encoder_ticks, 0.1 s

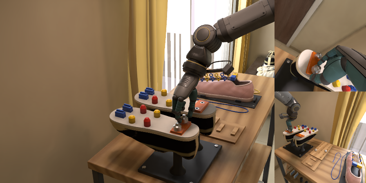R joints 1 20 14 98 36 49 -82, 480 184 182, 0 -2 -100, 29 96 -2, 17, tips 13 19 105, 13 60 105, 5 36 62. Torso joints 582. Base. Camera 169 875 612, 50 -76 -42, -85 -53 -6
2055,2277,2210,3168,2456,2601,1116,17,13,19,105,13,60,105,5,36,62,582,0,0,2048

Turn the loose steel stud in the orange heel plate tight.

2068,2453,2258,2917,2354,2909,855,17,13,19,105,13,60,105,5,36,62,582,0,0,2048
